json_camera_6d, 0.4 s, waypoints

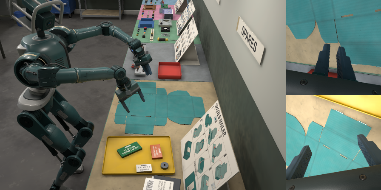R -38 49 1333, 37 73 57, -80 56 -20, 85. L 40 -143 1721, 42 83 37, -77 12 62, 14. Base. Camera 944, 0 -84 -54
{"right": {"position": [-0.038, 0.049, 1.333], "rotation": [0.472, 0.383, -0.794, -0.801, 0.562, -0.205], "gripper": 0.085}, "left": {"position": [0.040, -0.143, 1.721], "rotation": [-0.469, 0.552, -0.689, -0.775, 0.118, 0.621], "gripper": 0.014}, "base": [0.000, 0.000, 0.000]}

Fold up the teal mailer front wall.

{"right": {"position": [0.073, 0.090, 1.384], "rotation": [0.086, 0.502, -0.860, -0.855, 0.480, 0.195], "gripper": 0.085}, "left": {"position": [0.112, -0.126, 1.787], "rotation": [-0.106, 0.538, -0.836, -0.827, 0.419, 0.374], "gripper": 0.000}, "base": [0.000, 0.000, 0.000]}
